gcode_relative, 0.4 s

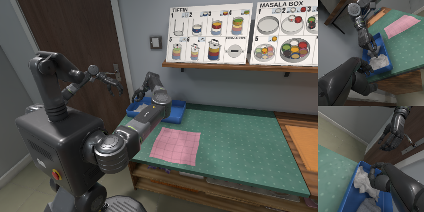R 588 81 890, 0 -1 -100, -3 100 -1, 0, tips 33 78 94, 29 110 121, 5 40 64, -10 38 58, -22 37 55. L 550 266 934, 5 -9 -100, -47 88 -10, 32, tips 15 -23 125, 21 -70 126, 4 -71 125, -12 -71 121, -27 -73 110. Base. Camera -180 -563 1509, 70 45 -55, 51 -86 -7

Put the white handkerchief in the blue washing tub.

T1 G91 G1 X-3.5 Y19.7 Z-41.7 A-0.7 B0.1 C6.8 S0.0
T2 G91 G1 X0.1 Y0.5 Z-0.2
